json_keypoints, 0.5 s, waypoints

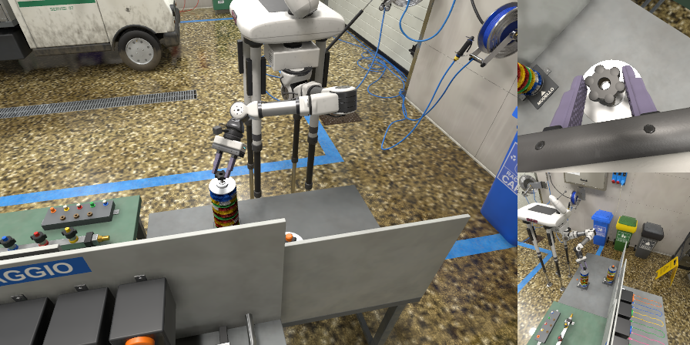R 641 -386 350, 55 -44 -71, -63 -78 -1, 42. Base. Camera 1514 -416 1079, -75 14 -65, 20 98 -2
{"arm": {"points": [574.6, -333.7, 435.4, 660.0, -362.0, 350.2, 621.3, -410.1, 349.8]}, "base": [0.0, 0.0, 0.000]}

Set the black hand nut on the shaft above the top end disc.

{"arm": {"points": [575.1, -333.5, 422.3, 657.5, -365.6, 337.1, 624.7, -406.3, 336.8]}}
